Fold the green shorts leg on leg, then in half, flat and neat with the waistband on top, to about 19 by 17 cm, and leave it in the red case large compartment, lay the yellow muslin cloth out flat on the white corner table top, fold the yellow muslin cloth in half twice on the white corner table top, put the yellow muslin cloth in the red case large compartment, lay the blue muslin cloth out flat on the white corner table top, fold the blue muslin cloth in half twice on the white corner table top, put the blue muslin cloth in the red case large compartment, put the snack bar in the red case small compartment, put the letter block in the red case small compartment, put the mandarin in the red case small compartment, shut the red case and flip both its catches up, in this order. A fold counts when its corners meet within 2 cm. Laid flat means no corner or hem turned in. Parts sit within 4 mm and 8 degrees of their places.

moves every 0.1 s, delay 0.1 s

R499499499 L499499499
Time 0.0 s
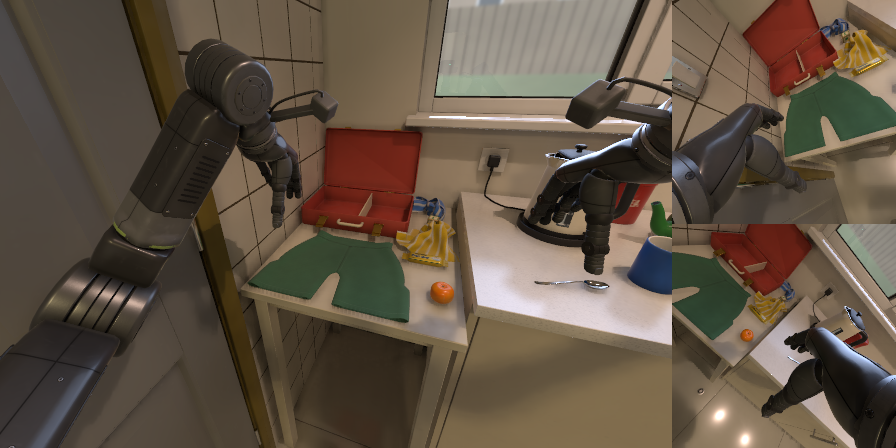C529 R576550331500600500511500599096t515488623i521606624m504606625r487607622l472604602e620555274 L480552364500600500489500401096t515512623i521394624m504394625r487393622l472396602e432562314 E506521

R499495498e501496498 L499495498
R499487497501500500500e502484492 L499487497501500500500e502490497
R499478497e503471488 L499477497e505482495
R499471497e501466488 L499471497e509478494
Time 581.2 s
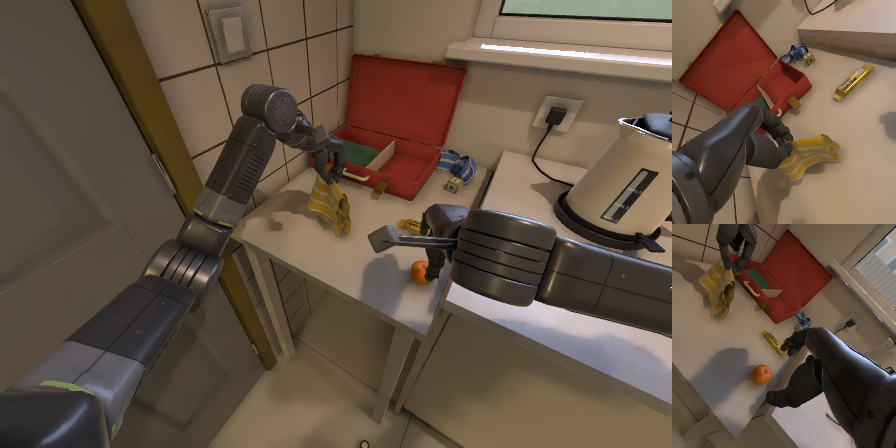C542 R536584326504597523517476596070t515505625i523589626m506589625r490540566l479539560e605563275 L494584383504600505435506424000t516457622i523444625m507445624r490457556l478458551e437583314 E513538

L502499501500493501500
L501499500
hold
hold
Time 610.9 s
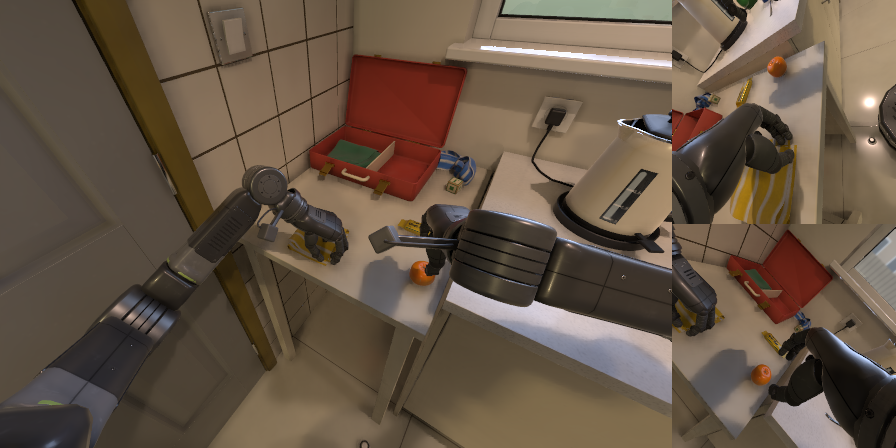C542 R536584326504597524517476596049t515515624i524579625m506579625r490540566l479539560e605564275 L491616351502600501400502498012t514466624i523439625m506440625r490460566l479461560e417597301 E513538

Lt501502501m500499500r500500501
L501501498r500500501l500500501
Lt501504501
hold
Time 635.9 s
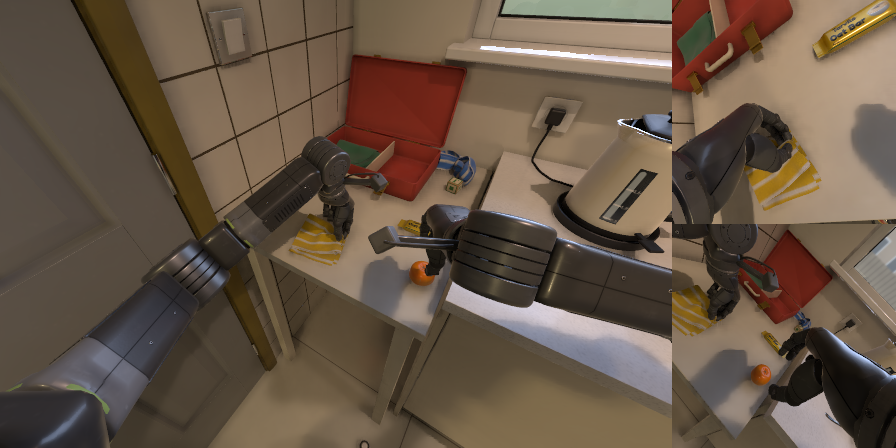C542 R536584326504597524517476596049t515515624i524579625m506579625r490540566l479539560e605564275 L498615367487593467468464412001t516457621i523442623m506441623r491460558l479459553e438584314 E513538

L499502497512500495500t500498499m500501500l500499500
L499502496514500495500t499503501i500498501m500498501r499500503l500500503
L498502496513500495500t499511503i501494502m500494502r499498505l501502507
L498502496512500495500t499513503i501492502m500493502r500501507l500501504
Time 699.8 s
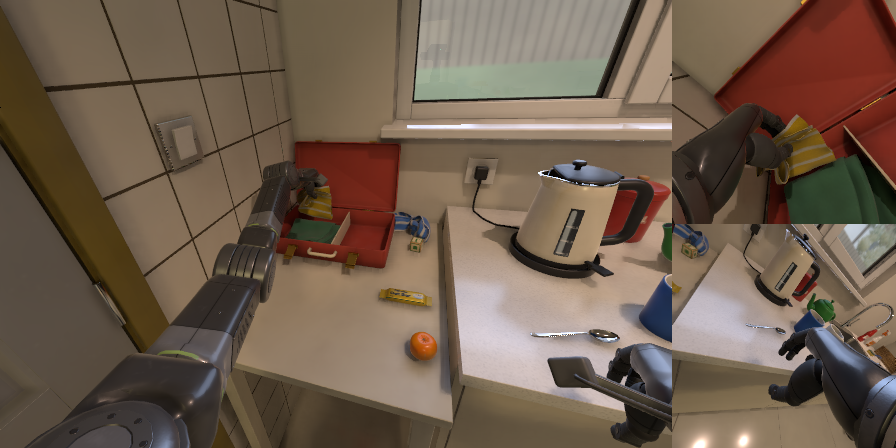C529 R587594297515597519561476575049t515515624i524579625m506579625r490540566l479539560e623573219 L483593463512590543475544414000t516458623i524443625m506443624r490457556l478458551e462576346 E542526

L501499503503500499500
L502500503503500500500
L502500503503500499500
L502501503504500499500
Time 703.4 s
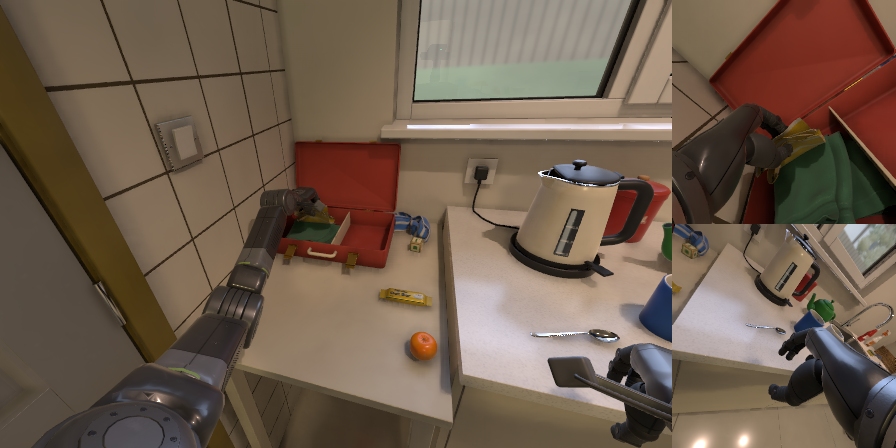C529 R587594297515597519561476575049t515515624i524579625m506579625r490540566l479539560e623573219 L480605454513588546475548416000t516458623i524443625m506443625r490457556l478458551e453597338 E542526

L499502495
L498503495
L499502494
L499502494
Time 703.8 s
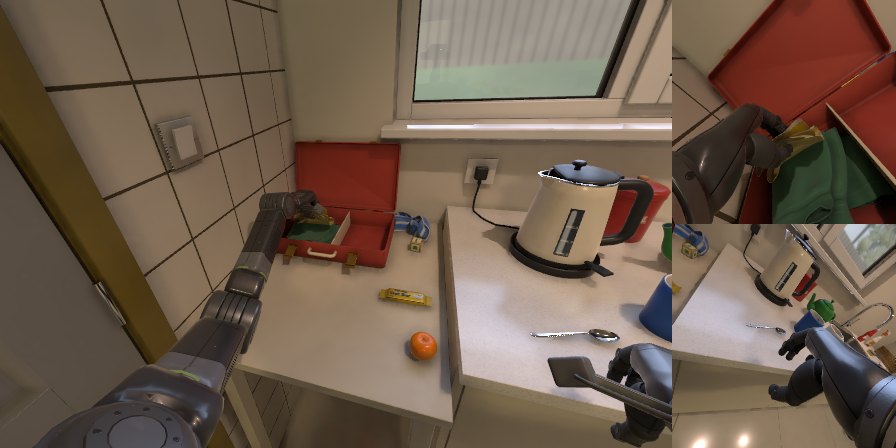C529 R587594297515597519561476575049t515515624i524579625m506579625r490540566l479539560e623573219 L480607452513588546475547416000t516458623i524443625m506443625r490457556l478458551e452599337 E542526

L499503495
L499503495
L499503495
L499503495
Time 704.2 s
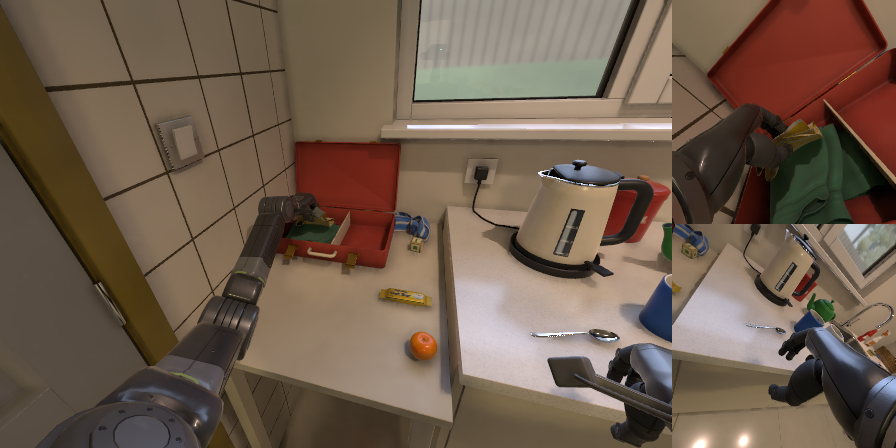C529 R587594297515597519561476575049t515515624i524579625m506579625r490540566l479539560e623573219 L479608451513588546475547416000t516458623i524443625m506443625r490457556l478458551e451601336 E542526

L499503495
L499503495
L499503495
L499503495
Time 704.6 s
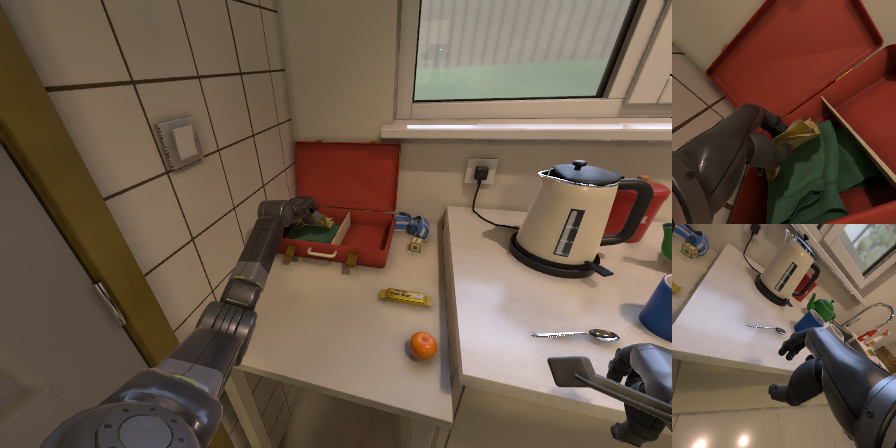C529 R587594297515597519561476575049t515515624i524579625m506579625r490540566l479539560e623573219 L479610449513588546475547416000t516458623i524443625m506443625r490457556l478458551e449602334 E542526

L499503495
L499503495
L499504495
L499504496
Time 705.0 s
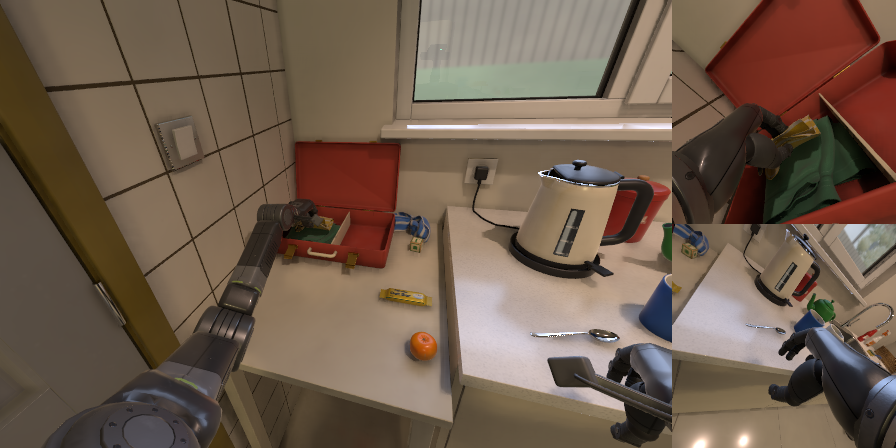C529 R587594297515597519561476575049t515515624i524579625m506579625r490540566l479539560e623573219 L479613448513588546475547416000t516458623i524443625m506443625r490457556l478458551e448604333 E542526

L500503496
L500503496
L499504496
L499504496
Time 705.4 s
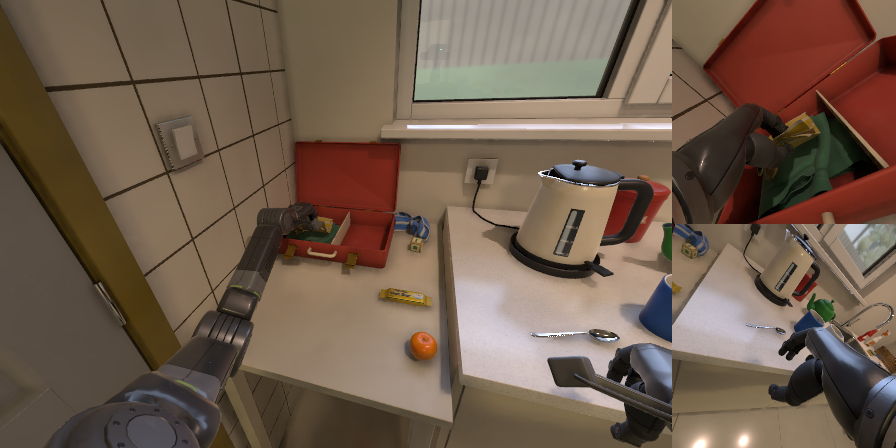C529 R587594297515597519561476575049t515515624i524579625m506579625r490540566l479539560e623573219 L478615447513588546475547416000t516458623i524443625m506443625r490457556l478458551e448606332 E542526

L499503497
L500502497
hold
hold
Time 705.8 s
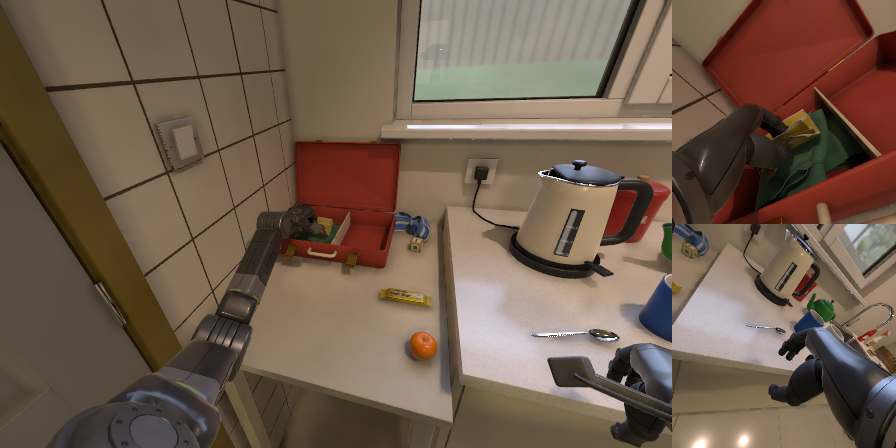C529 R587594297515597519561476575049t515515624i524579625m506579625r490540566l479539560e623573219 L478617446513588546475547416000t516458623i524443625m506443625r490457556l478458551e447607331 E542526

hold
Lt501488495m499506497
Lt500495498i499504499m500503499r500501502l500500501
Lt500505500i499498500m500498500r500502506l501502505
Lt499509501i500496500m500496500
Lt500510502i500495501m500496501
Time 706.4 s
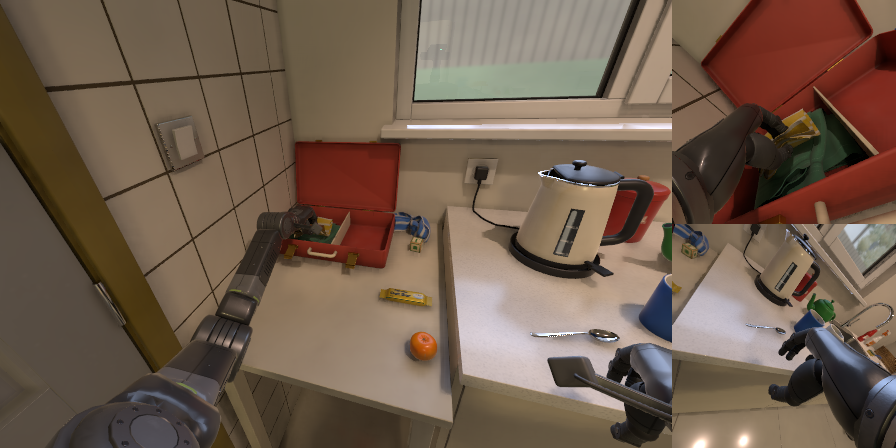C529 R587594297515597519561476575049t515515624i524579625m506579625r490540566l479539560e623573219 L478617446513588546475547416006t515462623i524441625m506441624r490459561l478460556e447607331 E542526

Lt500506501i500497501r500500502l500500502
Lt500505500i500496500m500496500r500500502l500500502
Lt500505500i500495500m500495500r500500502
Li500496500r500500502l500500501
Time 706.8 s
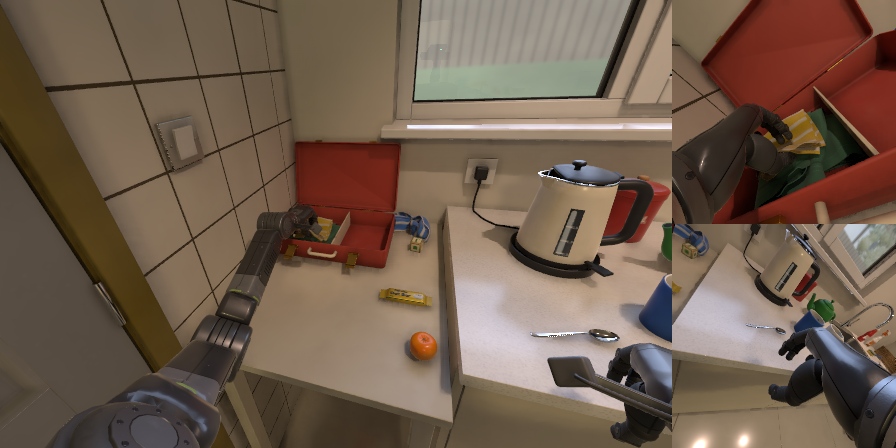C529 R587594297515597519561476575049t515515624i524579625m506579625r490540566l479539560e623573219 L478617446513588546475547416020t515471624i524436625m506436625r490459564l478460558e447607331 E542526

Ll500500501
L500498499499500500500r500501501
L500497499498500501500r500501501
L499495498496500501500l501501501
L499494497495500501500
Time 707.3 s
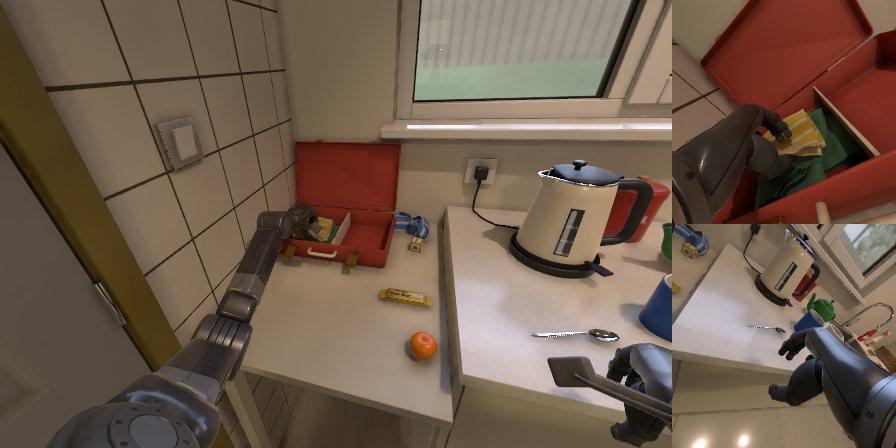C529 R587594297515597519561476575049t515515624i524579625m506579625r490540566l479539560e623573219 L478616446512589544475545415024t515473625i524434626m506434625r490459566l478460559e448605332 E542526

L499494496493500502500
L500495495492500502500
L499494495492500502500
L499495494492500502500
